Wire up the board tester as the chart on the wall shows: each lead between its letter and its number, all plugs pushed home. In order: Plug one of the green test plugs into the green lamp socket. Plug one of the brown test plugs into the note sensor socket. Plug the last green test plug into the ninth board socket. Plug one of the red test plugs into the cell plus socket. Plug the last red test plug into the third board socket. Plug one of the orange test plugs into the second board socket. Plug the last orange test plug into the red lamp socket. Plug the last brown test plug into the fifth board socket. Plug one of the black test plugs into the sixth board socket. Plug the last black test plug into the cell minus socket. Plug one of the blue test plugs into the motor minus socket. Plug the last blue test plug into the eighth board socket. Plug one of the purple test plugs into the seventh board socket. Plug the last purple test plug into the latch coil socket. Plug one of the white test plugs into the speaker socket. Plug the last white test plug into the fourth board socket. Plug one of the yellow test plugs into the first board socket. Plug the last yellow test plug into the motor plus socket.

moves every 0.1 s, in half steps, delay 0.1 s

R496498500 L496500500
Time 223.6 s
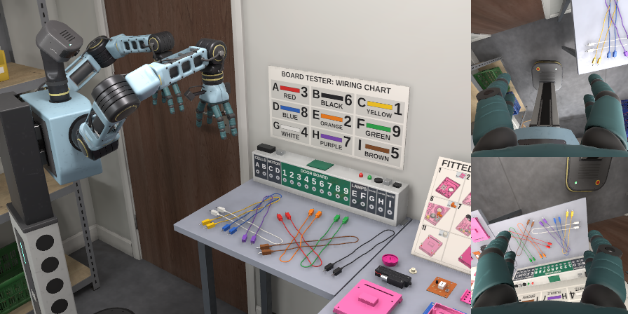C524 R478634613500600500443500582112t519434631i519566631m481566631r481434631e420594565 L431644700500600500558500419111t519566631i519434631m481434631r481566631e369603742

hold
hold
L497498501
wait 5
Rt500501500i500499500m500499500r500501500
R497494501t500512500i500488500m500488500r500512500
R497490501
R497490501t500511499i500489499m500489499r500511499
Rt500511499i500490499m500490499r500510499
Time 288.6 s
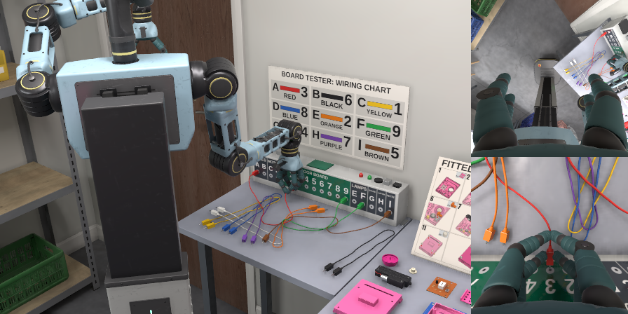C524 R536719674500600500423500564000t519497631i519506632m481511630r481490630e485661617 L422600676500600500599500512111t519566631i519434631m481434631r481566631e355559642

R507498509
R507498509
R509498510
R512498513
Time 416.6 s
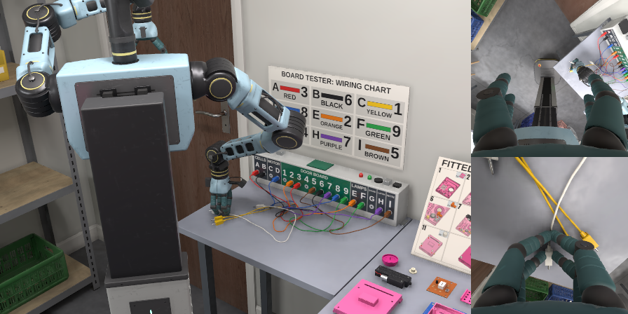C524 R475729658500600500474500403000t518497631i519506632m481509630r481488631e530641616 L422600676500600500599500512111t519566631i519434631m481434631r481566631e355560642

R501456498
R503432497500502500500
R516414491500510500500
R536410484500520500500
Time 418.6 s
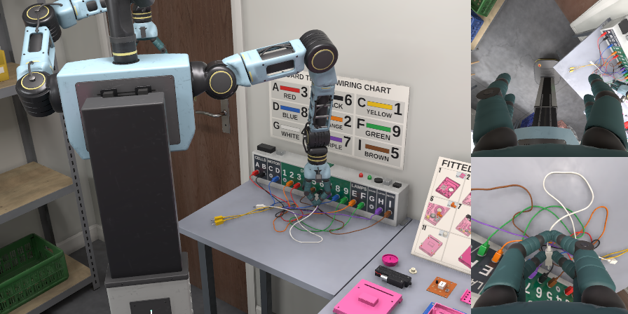C524 R557709634500600499401500512000t518497631i519506632m481509630r481488631e549582609 L422600676500600500599500512111t519566631i519434631m481434631r481566631e355560642

R628498467500568500500
R618500470500564500500
R595512476501552498500
R567524481501538498500
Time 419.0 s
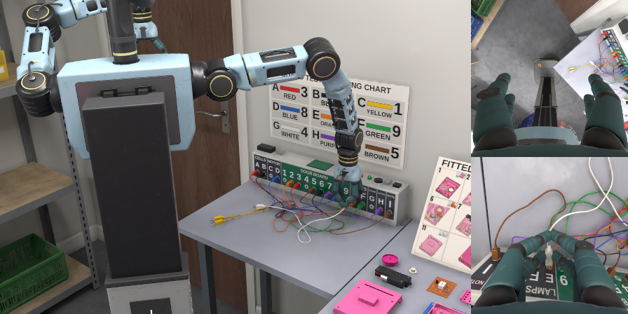C524 R580709629500600499413500550000t518497631i519506632m481509630r481488631e550587605 L422600676500600500599500512111t519566631i519434631m481434631r481566631e355560642

R538540489501522498500
R519546496
R506540500
R500526500
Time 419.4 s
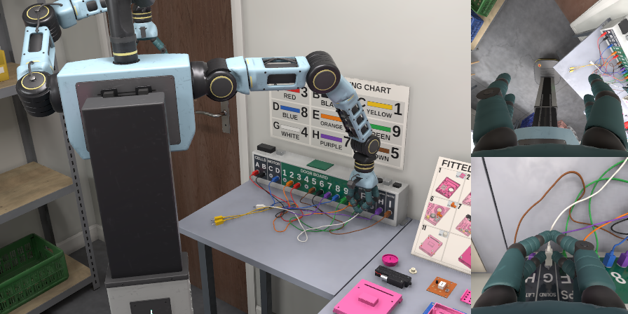C524 R589715627499600500423500564000t518497631i519506632m481509630r481488631e551597606 L422600676500600500599500512111t519566631i519434631m481434631r481566631e355560642

R498512499
hold
R499500497
hold
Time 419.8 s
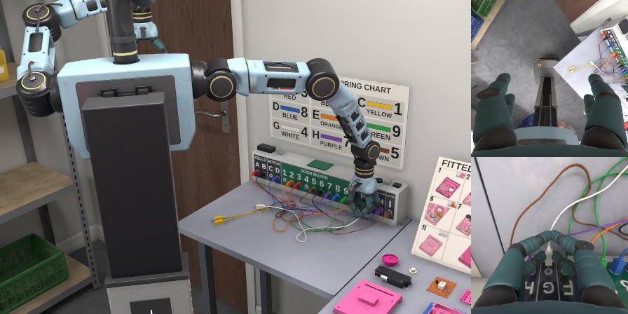C524 R590719628500600500424500564000t518497631i519506632m481509630r481488631e550601606 L422600676500600500599500512111t519566631i519434631m481434631r481566631e355560642

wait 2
R500498500500498500500
R504500501500496500500
R507500505
R506500507
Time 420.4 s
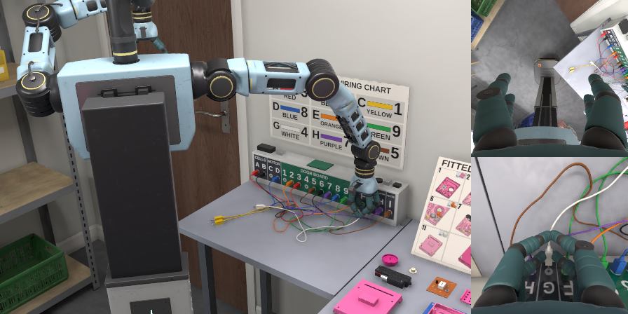C524 R590719628500600499423500564000t518497631i519506632m481509630r481488631e550601607 L422600676500600500599500512111t519566631i519434631m481434631r481566631e355560642

R507498509
R507496509
R509494510
R509494510
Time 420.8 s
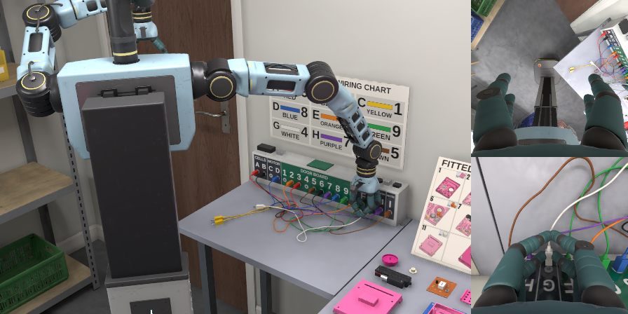C524 R592719629500600499422500563000t518497631i519506632m481509630r481488631e550603607 L422600676500600500599500512111t519566631i519434631m481434631r481566631e355560642

R512496513
R513498516
R514498518
R516498519
